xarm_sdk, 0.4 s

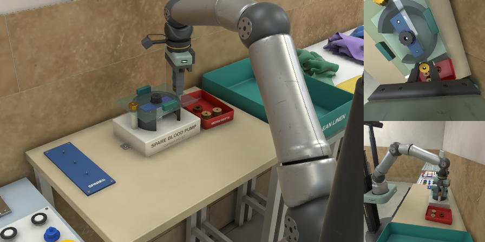R 634 -182 123, 0 0 -100, 91 -41 0, 24. Camera -239 576 710, 64 -57 -52, -66 -75 1
arm.set_servo_cartesian([634.3, -181.6, 122.7, -179.9, -0.1, 65.8])
arm.set_gripper_position(186)

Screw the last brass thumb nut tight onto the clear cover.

arm.set_servo_cartesian([634.1, -181.5, 122.7, -179.9, -0.1, 17.9])
arm.set_gripper_position(0)
